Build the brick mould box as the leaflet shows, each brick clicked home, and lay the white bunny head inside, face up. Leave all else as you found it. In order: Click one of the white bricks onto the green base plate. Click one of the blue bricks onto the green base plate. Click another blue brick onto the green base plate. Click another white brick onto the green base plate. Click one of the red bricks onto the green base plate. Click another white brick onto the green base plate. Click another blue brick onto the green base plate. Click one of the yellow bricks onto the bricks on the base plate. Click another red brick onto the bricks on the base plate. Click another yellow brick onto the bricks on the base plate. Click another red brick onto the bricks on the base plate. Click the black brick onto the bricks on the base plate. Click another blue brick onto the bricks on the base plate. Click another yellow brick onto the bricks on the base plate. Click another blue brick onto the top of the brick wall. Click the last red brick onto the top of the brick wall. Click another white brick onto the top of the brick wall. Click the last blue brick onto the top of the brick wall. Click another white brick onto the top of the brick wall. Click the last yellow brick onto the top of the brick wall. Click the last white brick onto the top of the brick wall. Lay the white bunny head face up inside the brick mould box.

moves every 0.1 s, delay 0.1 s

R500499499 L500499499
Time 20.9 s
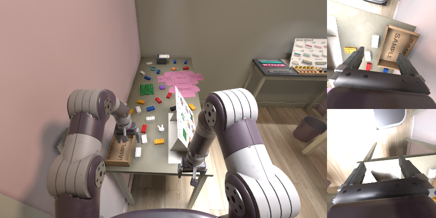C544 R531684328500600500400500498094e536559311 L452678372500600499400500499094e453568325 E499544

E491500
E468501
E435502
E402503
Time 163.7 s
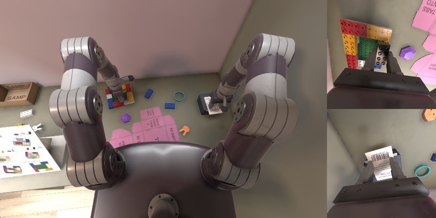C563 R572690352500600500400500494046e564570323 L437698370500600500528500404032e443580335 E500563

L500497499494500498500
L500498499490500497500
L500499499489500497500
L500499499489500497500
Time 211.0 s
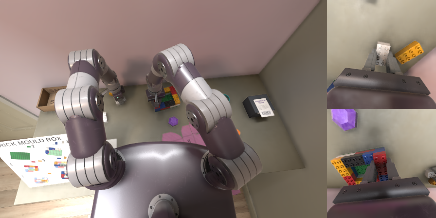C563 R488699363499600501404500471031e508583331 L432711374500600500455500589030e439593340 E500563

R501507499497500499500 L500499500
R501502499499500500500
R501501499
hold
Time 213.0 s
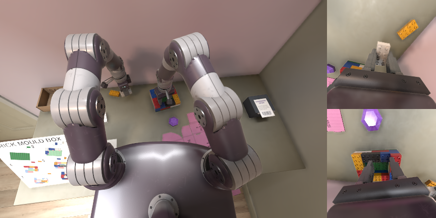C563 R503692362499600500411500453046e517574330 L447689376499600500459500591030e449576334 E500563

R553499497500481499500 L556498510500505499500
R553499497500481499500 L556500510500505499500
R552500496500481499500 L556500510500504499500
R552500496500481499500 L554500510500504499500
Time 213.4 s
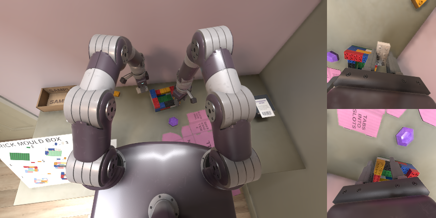C563 R526692361499600500429500430046e531571332 L471688381499600500465500594030e463578335 E500563

R552499498500481500500 L552502509501504499500
R553499497500481500500 L544504507501504499500
R553500497500481499500 L531506505
R552500497500481499500 L518507503500501499500
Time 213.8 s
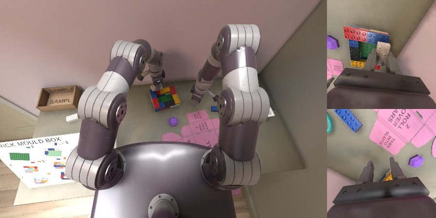C563 R552692359499600500455499411046e551570333 L492690385499600500470500595030e476585335 E500563

R551499498500481499500 L507506501
R551501498501481499500
R549506497501482499500 L499501499
R539512497500486499500
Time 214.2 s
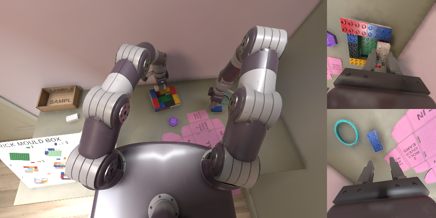C563 R574693359499600500481500402046e567572331 L494692385500600500470500596030e477587336 E500563

R526517498500491499500
R514517500500495499500 L499499499
R505513500
R500507499
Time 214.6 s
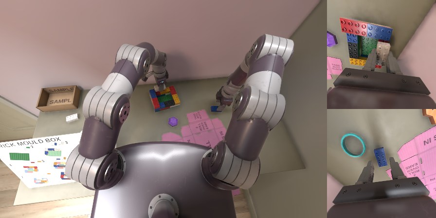C563 R581700358499600500491499400046e572579333 L494692385500600500471500596030e477587336 E500563

R499502499501500499500
R499500499
hold
hold
hold
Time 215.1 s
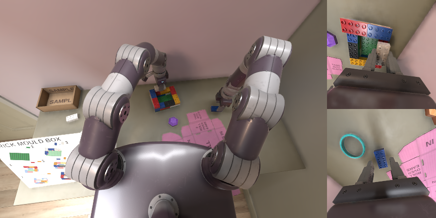C563 R581701358500600500491500400046e572579333 L494692385500600500471500596030e477587336 E500563

hold
R498499499 L497499499
hold
R498498500
hold
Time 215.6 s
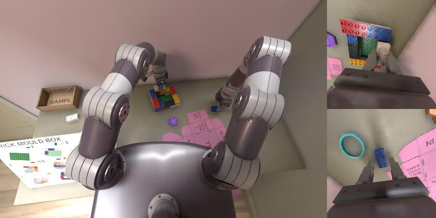C563 R581701358500600500491500400046e572579333 L493692385500600500471500596030e477587336 E500563

R499499499
hold
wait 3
R499502499500498500500 L500503499500501500500
R499505500500497500500 L501506499
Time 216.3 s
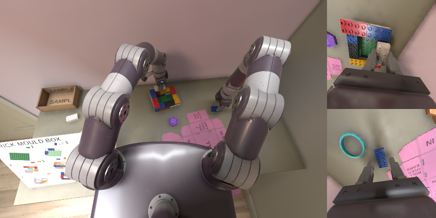C563 R581701358500600500491500400046e572579333 L493692385500600500471500596030e477587336 E500563

R499510500500496500500 L500508499
R499513500500496500500 L499508499
R498513499 L499508499
R498512499 L498508499
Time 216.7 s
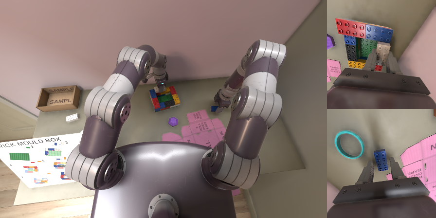C563 R581707359500600500496500400046e572583335 L494696385500600500471500596030e477590337 E500563

R499509499 L498506499
R500504500 L498503499
L499501499
R499499499500500500460 L499502499
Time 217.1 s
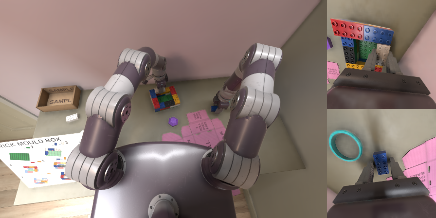C563 R581710359500600500496500400046e573587336 L493699385500600500471500596030e477593337 E500563

R499499499500500500460 L499504499
R499499499500500500469 L499507499
L499511499
L499515499
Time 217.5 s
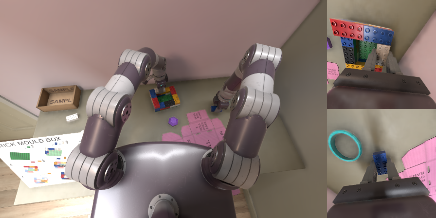C563 R581710359499600500496500400030e573587337 L493699386500600500471500596030e477593338 E500563

L499516499499500502500
L499513499499500503500
L499513499500500500500
L498512499501500496500
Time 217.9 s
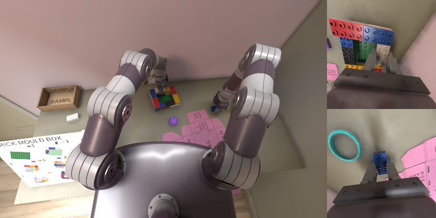C563 R581710360500600500496500400030e573588338 L494700387499600500471500596030e478595339 E500563

L498507499501500497500
L499502499500500500500
L499501499
hold
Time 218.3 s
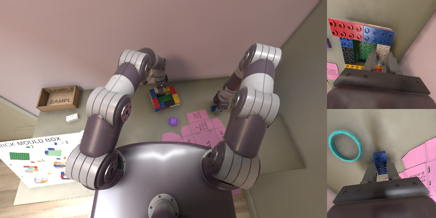C563 R581710359499600500497499400030e573587336 L493700386501600500471500596030e477594338 E500563

hold
hold
hold
L499501498500500501516
hold
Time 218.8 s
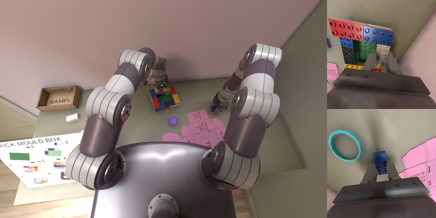C563 R581710359499600500496500400030e573587336 L493700386501600500471500596030e477593338 E500563

hold
L499499499
R499495499 L499495499
R499488499 L499489499
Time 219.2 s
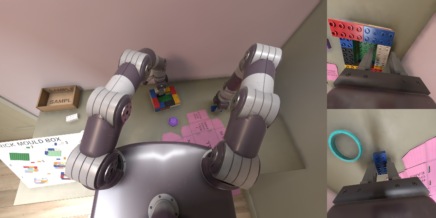C563 R581710359499600500496500400030e573587336 L493700385500600500471500596046e477594337 E500563

R498478500 L497483498
R495467501 L493480496
R487462504500498500500 L483483493
R475463509500497500500 L469491489
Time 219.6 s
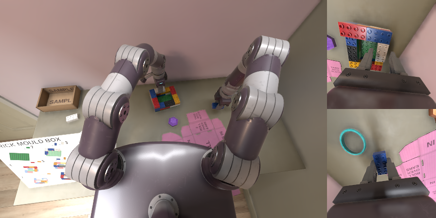C563 R579699359500600500497500400030e571579333 L491693384500600501472499596046e476588336 E500563

R464470514500496500500 L457497486
R456479518500494500500 L450499485500499500500
R453489520500493500500 L447500483
R453496520500494501500 L447500482
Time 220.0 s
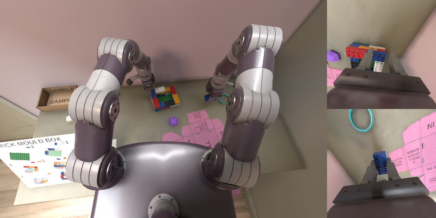C563 R561687367501600500506500400030e556569333 L470692378500600501471499596046e464579334 E500563

R453499520500494501500 L447499482499499501500
R452500521500494501500 L446499482
R452500520500494501500 L446500482500499501500
R452500520501494500500 L446500482
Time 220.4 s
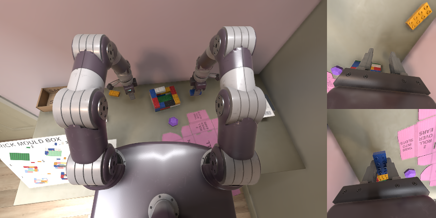C563 R543687375500600499514499401030e546572335 L450692371500600500470500595046e453576333 E500563

R452500521501494500500 L446499483
R452500520500493501500 L446499482500499501500
R454501520500494501500 L447499482
R458504518501495501500 L447500482
